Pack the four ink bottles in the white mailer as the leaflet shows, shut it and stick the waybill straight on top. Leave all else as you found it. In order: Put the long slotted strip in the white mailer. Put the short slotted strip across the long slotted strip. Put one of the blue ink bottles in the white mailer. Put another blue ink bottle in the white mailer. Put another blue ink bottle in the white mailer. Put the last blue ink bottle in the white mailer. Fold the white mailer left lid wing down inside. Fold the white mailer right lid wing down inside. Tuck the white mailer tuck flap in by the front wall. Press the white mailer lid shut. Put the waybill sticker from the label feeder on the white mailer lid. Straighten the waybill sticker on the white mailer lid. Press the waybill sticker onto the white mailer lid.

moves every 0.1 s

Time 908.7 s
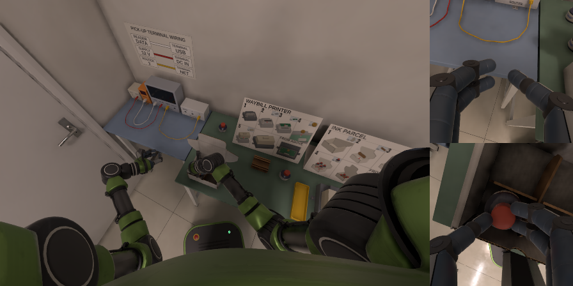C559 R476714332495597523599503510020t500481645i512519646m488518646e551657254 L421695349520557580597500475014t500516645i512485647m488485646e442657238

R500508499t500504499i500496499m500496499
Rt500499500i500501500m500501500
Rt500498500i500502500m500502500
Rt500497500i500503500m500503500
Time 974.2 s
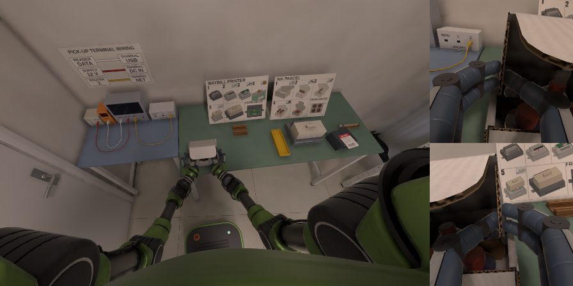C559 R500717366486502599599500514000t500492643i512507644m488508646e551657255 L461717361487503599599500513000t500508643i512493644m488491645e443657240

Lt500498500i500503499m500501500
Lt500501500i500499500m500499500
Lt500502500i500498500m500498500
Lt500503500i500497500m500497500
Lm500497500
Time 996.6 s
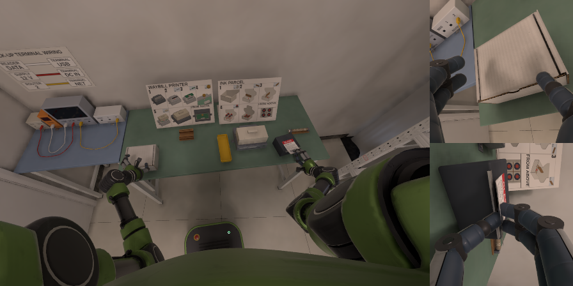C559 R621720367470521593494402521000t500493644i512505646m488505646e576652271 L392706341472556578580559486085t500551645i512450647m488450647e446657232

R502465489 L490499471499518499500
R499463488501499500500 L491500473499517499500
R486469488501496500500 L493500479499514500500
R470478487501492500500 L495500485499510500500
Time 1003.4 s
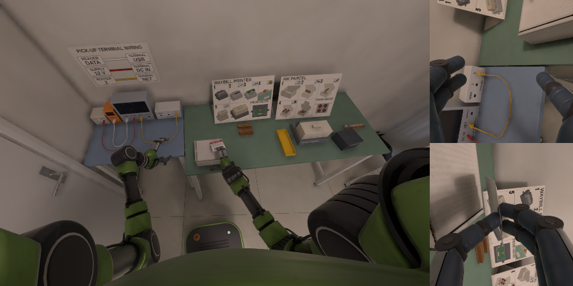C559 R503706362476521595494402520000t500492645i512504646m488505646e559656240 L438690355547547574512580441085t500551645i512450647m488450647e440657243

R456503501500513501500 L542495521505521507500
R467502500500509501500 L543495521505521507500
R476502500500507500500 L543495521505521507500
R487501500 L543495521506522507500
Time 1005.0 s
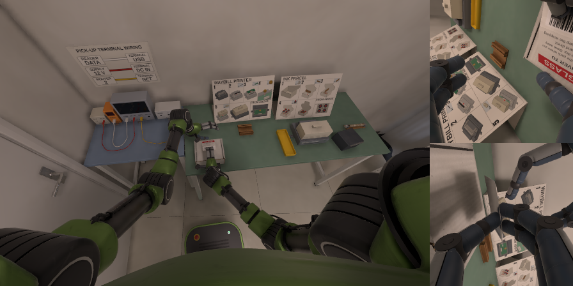C559 R491707362488521597497402520000t500492645i512504646m488505646e554657250 L493696383579557521445582485085t500551645i512450647m488450647e448641288

L505502501501502501500
hold
hold
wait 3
R500508499498500500500
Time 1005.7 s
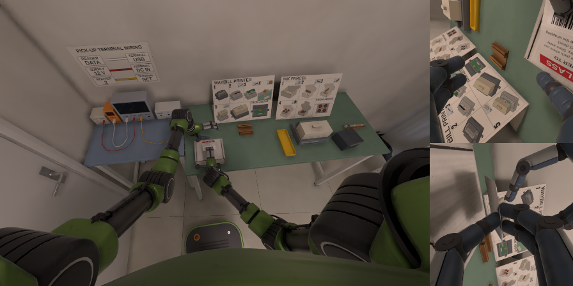C559 R491707362488521597497402520000t500492645i512504646m488505646e554657250 L494696384579557521444582485085t500551645i512450647m488450647e449640289

R500515499496500500500 L500500498
R500518499493500499500 L500507498
R500514499491500499500 L500514497
R500509499488500499500 L500519497
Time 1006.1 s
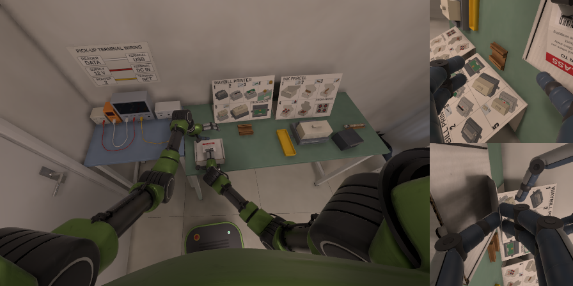C559 R491713362488527595497404527000t500492645i512504646m488505646e552657252 L494699384579557521445582485085t500551645i512450647m488450647e449640289

R500506499485500499500 L500521496
R499504498484500498500 L500520496
R499503498484500498500 L500518496
R499502498487500498500 L500515497
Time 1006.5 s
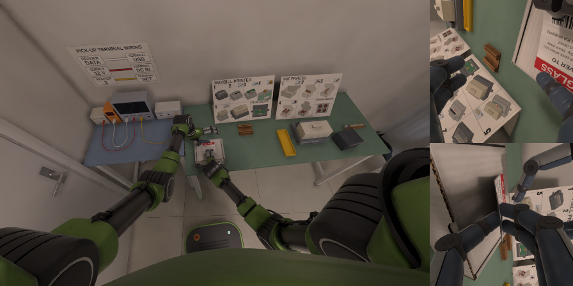C559 R490715362489545589495411544000t500492645i512504646m488505646e550657255 L494706383579557521445582486085t500551645i512450647m488450647e449640290

R500501498490500499500 L500513497
R500499499494500500500 L500511498
Rt500508496i500490495m500490495 L500510498
R500499499t500503499i500497499m500497499
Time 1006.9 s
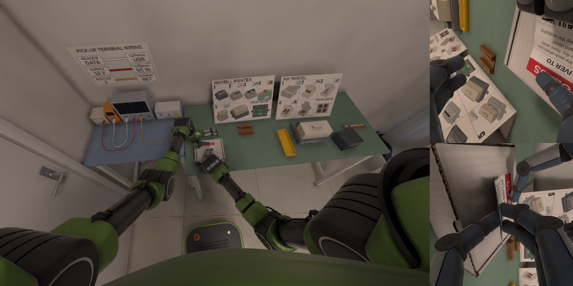C559 R491716362489553584494415553000t500492645i512504646m488505646e548657257 L494710383579557521445582485083t500550645i512450647m488450647e450639291

Rt500499500i500501500m500501500
Rt500498500i500502500m500502500 Lt500504500
Rt500497500i500503500m500503500
Rt500496500i500504500m500505500 Lt500505500
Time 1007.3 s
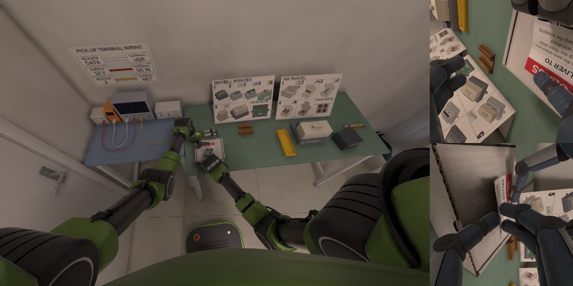C559 R490716362489553584494415553000t500490645i512506646m488507646e548657257 L494711383579558521444582485081t500548646i512450647m488450647e450639291

Rt500493500i500507500m500507500 Lt500506500
Rt500492500i500506500m500506500 Lt500507500
Rt500493500i500505500 Lt500508500
Rt500495501
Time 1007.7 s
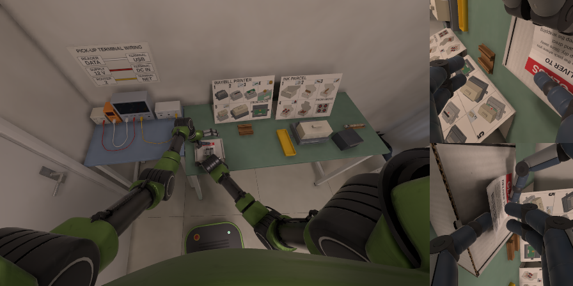C559 R490716362489553584494415553014t500482645i512513646m488513646e548657257 L494711383579558521444582485082t500549646i512450647m488450647e450639291

Rm500501500 Lt500508499
Rt500499501 Lt500509499
hold
Rt500501500 Lt500510499
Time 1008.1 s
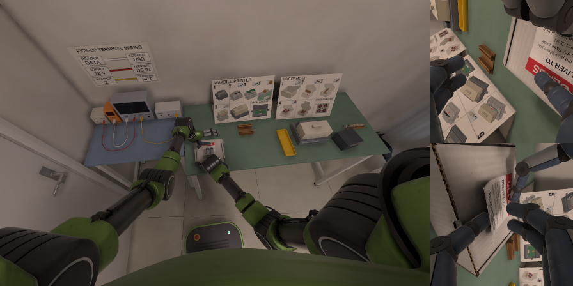C559 R490716362489553584494415553018t500479646i512514646m488514646e548657257 L494711383579558521444582485082t500549646i512450647m488450647e450639291

Rt500502500
Rt500503500 Lt500510499
Lt500510499
Rt500502500 Lt500511499
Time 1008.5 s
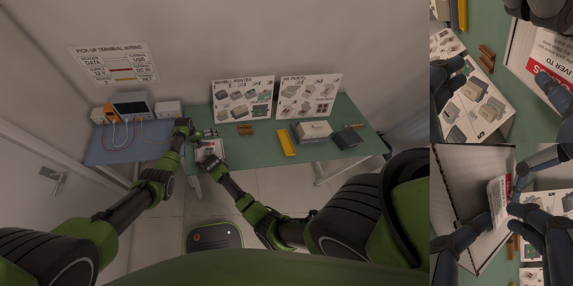C559 R490716362489553584494415553015t500482646i512514646m488514646e548657257 L494711383579558521444582486083t500550646i512450647m488450647e450639291

R501500500
hold
L500503498t500511499
R501500500
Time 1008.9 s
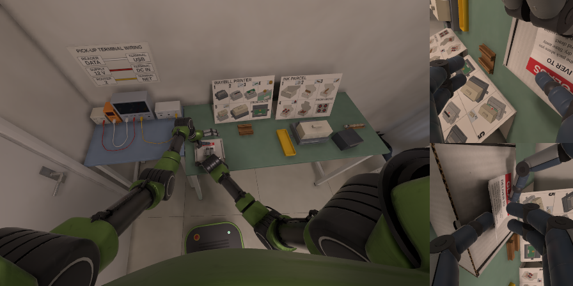C559 R491716362489553584494415553014t500483646i512514646m488514646e548657258 L494711383579557521444582486083t500550646i512450647m488450647e450639292

Rt500501499 Lt500512498
hold
hold
hold
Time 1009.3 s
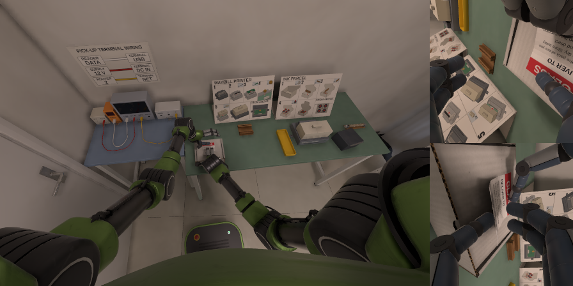C559 R491716362489553584494415553013t500484645i512514646m488514646e548657258 L494711383579557521444582486084t500551645i512450647m488450647e450639292

Rt500499500
R501499498 Lt500512499
R501499495
R501500492t500499501
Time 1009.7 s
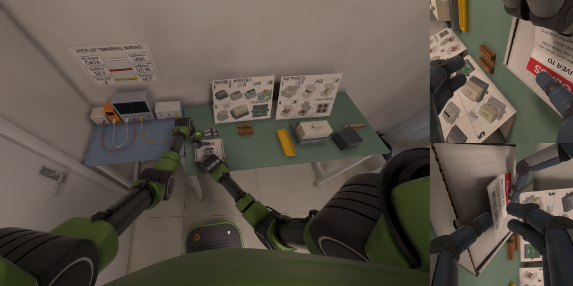C559 R491716362489553584494415553015t500483645i512514646m488514646e548657257 L494711383579557521444582486084t500551646i512450647m488450647e450639292

R501500490 Lt500513498
R501499488t500501500
R502498484t500502499
R502497479t500494499i500508500m500508500
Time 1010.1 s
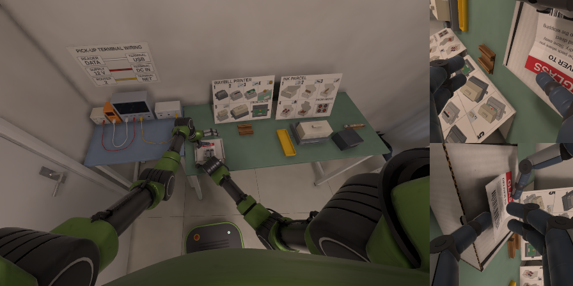C559 R491716359490553584494415552016t500481647i512514646m488514646e550657255 L494711383579558521444582485084t500551645i512450647m488450647e450639291

R503495473t500483498i500516500m500517500
R506491468t500492499i500507500m500507500 L501503494
R513486469t500491499i500510500m500510500 L502503486
R523480478t500488500i500514500m500514500 L502504478
